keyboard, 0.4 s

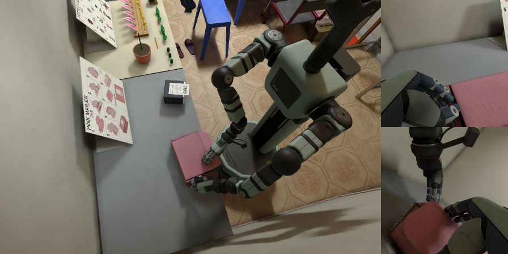R 155 1083 310, -32 84 -44, -69 -52 -50, 81, tips 12 -10 103, 18 90 104, 3 92 105, -10 91 102. L 73 1079 210, -35 76 54, 85 2 53, 8, tips 18 -32 102, 18 -50 103, 3 -55 104, -11 -58 102. Base. Camera 1161, 4 91 41, 100 -4 0

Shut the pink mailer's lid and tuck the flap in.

R> d3 r42 w1 i4 l12 x4 thumb 1 3 0 middle 0 1 0 L> z13 thumb 0 1 0 index 0 -2 0
